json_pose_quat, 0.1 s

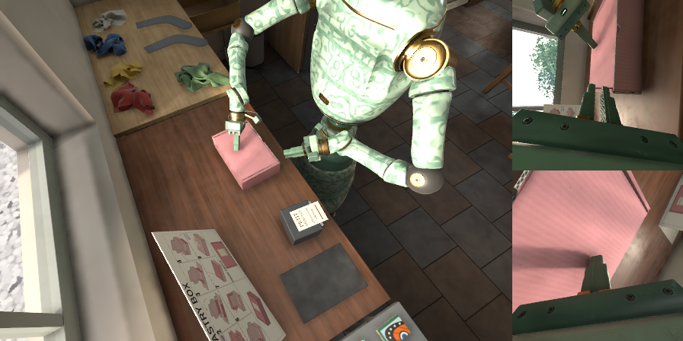R 522 -57 89, 35 42 -84, 52 66 54, 0. L 374 93 120, 83 -48 -29, -25 14 -96, 10. Base. Camera 737 533 950, -23 -45 -86, -86 50 -4
{"right": {"position": [0.522, -0.057, 0.089], "rotation": [0.098, 0.319, 0.905, 0.264], "gripper": 0.000}, "left": {"position": [0.374, 0.093, 0.120], "rotation": [0.298, -0.401, 0.695, -0.517], "gripper": 0.010}, "base": [0.000, 0.000, 0.000]}

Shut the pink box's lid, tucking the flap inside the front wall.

{"right": {"position": [0.516, -0.052, 0.079], "rotation": [0.094, 0.318, 0.906, 0.263]}, "left": {"position": [0.360, 0.147, 0.124], "rotation": [0.335, -0.429, 0.662, -0.515], "gripper": 0.016}}
